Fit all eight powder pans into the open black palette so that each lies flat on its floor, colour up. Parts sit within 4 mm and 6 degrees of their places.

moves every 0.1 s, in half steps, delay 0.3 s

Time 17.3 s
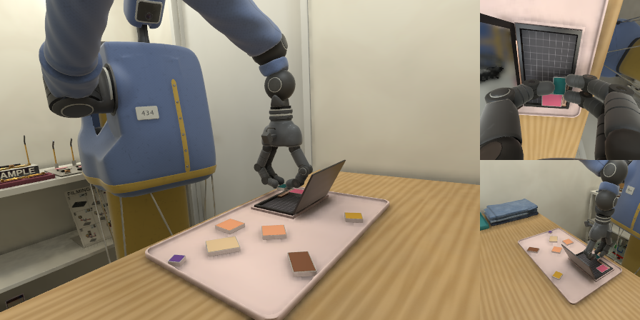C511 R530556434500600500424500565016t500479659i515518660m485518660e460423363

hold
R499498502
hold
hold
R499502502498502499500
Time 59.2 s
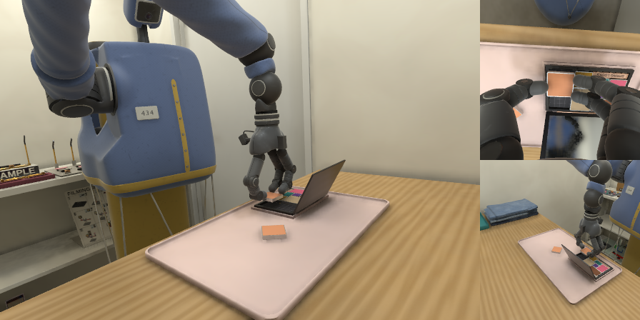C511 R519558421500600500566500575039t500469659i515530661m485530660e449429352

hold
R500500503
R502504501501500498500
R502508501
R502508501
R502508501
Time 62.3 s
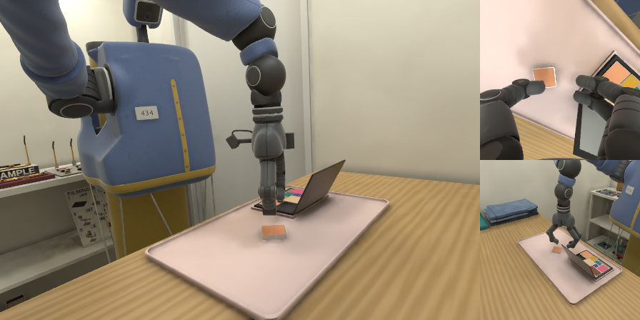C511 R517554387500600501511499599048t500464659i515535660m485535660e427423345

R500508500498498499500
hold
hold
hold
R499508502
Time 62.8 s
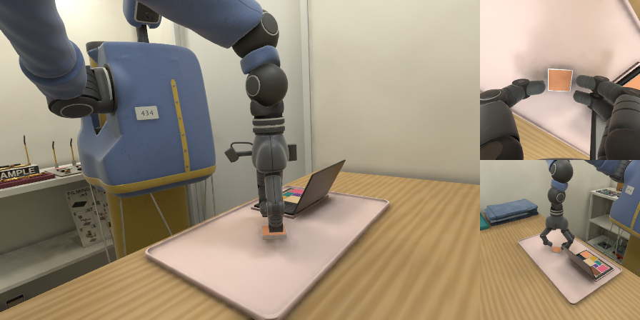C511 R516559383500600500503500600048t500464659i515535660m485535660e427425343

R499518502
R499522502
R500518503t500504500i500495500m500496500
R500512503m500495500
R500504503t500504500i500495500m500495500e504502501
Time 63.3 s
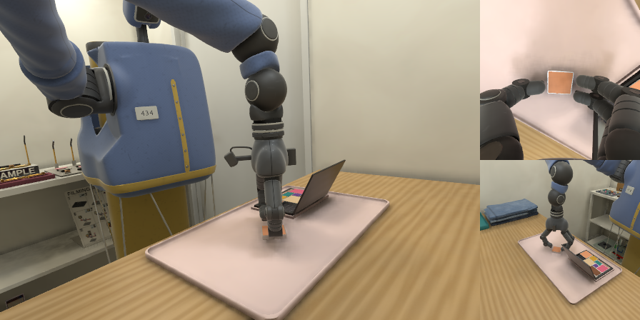C511 R516562383500600500503500600048t500464659i515535660m485535660e428427343

Rt500506500i500495500m500495500
Rt500502499i500499500m500499500
Rt500503498i500499499m500499499
Rt500503498i500499499
Rt500504499i500498499m500498499
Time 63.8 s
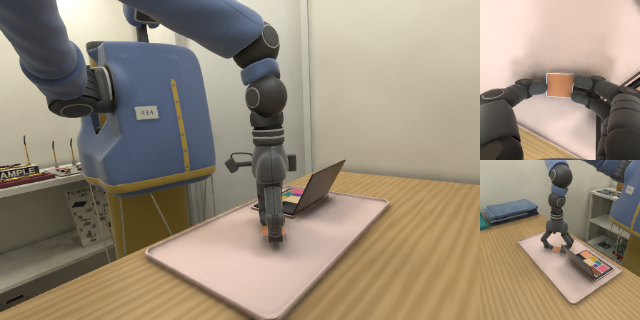C511 R516563383500600500503500600039t500468659i515530660m485530660e429427343

R500496503
R500494503
R500488503
R502480504
R502478511500506500500t500505498i500496499m500496499
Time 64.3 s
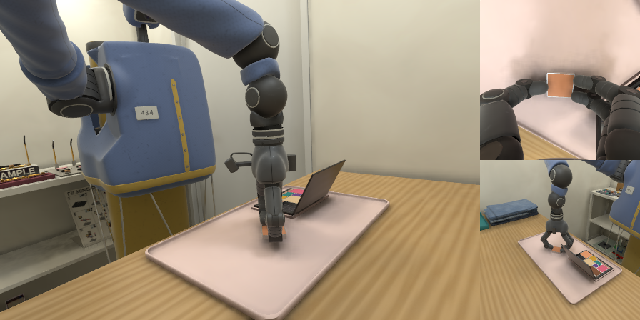C511 R516563383500600500503500600039t500469659i515531660m485530660e428427343

R501480523499512502500
R502480541499522502500
R505478558500532500500
R511482577500542500500e534500515
R518488584500548500500e549504521
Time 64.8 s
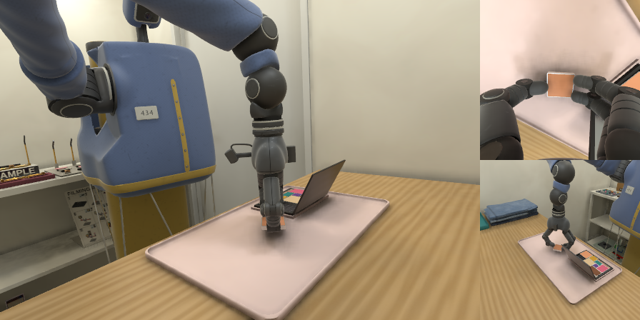C511 R517559387500600500512500599039t500469659i515530660m485530660e429425344

R532498582500550503500e561516522
R541506569502548501500e562522523
R540510554500540500500e555522520
R534506542500530500500
R520506527500520500500
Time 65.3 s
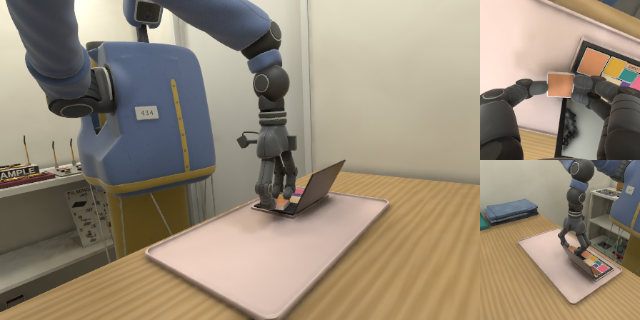C511 R523557407500600500553500585039t500469659i515530660m485530660e443427350

R509506514501510498500
R504502508
hold
R500498503500500500500
hold
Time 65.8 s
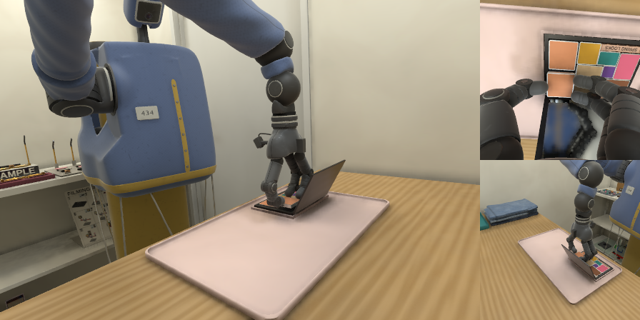C511 R528559413500600500566500575039t500469659i515530660m485530660e450430352

hold
R500500503
R499504504
R499508504500502500500
R499508504
R500506503
hold
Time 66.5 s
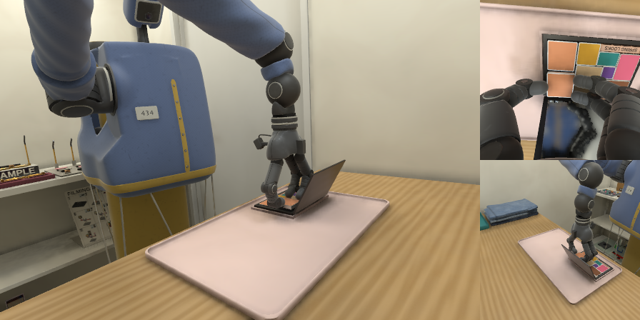C511 R528561414500600500566500575039t500469659i515530660m485530660e450431352

R500502503t500501500i500499500m500499500
Rt500499500i500501500m500501500
Rt500498500i500502500m500502500
Rt500496500i500504500m500504500
Ri500503500
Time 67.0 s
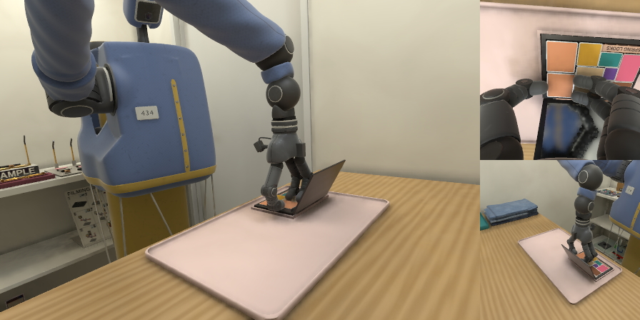C511 R528562414500600501567499575039t500469659i515531660m485531660e451432352

hold
hold
R500492503
R500484503t500497503i500505506m500506508
R500476503t500493508i500506509m500507509
R499468502t500495507m500505507
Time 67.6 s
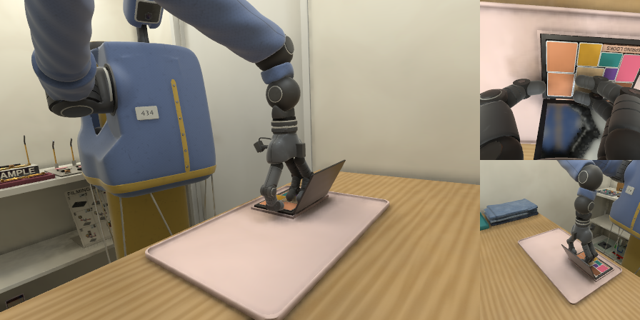C511 R528562414500600501567499575047t500465659i515534660m485534660e450432352

R499454502i500502504
R498442503499500502500t500498502e485460511
R498430506
R496424509t500500499
R494432508t500501499
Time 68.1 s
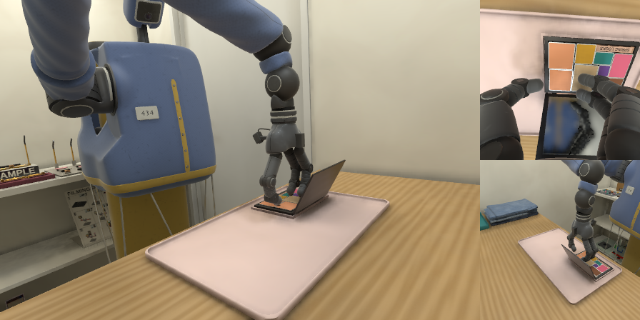C511 R528553414500600500567499575059t500459667i515541669m485541669e447425353

R493446507t500501500
R495462506t500499501
R498472506e491480506
R499484504
R499494504
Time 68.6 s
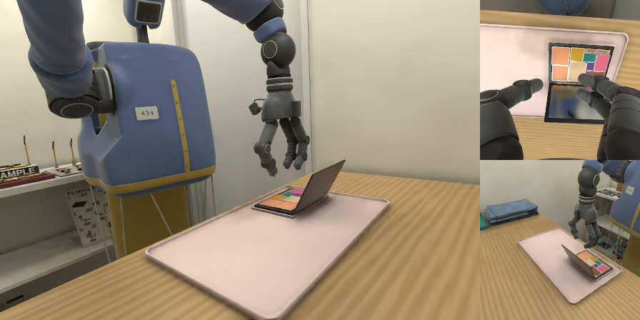C511 R526536415500600500567500575060t500459667i515541669m485541669e442416355

hold
hold
hold
hold
hold
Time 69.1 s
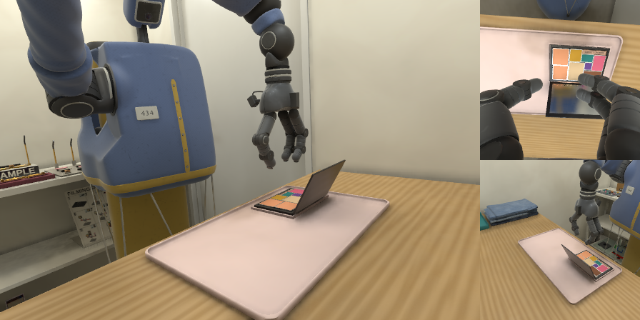C511 R526534416500600500567500575061t500458668i515541669m485541669e441414356

hold
hold
hold
hold
hold
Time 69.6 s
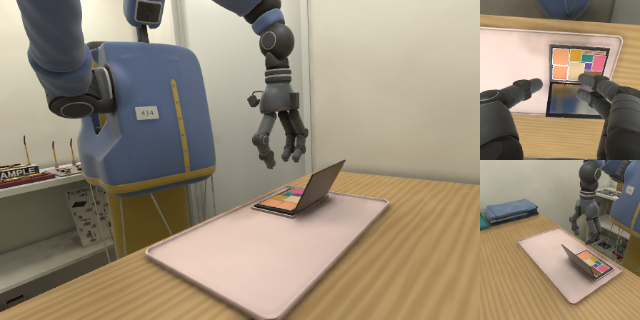C511 R526534416500600500567500575061t500458668i515541669m485541669e441414356

done
